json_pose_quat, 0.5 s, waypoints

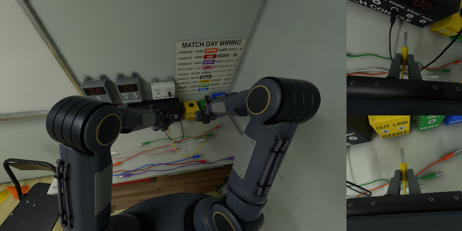R 531 -272 140, 42 -5 -91, -11 -99 0, 14. L 528 -51 141, 46 -29 -84, 9 -92 38, 13. Base. Camera 52 -14 725, 68 -11 -72, -16 -99 0
{"right": {"position": [0.531, -0.272, 0.140], "rotation": [0.013, 0.975, -0.051, 0.215], "gripper": 0.014}, "left": {"position": [0.528, -0.051, 0.141], "rotation": [0.175, 0.954, 0.091, 0.225], "gripper": 0.013}, "base": [0.000, 0.000, 0.000]}

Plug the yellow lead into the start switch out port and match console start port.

{"right": {"position": [0.587, -0.238, 0.077], "rotation": [-0.001, 0.977, 0.001, 0.215], "gripper": 0.000}, "left": {"position": [0.582, -0.083, 0.078], "rotation": [0.204, 0.955, 0.043, 0.213], "gripper": 0.000}}
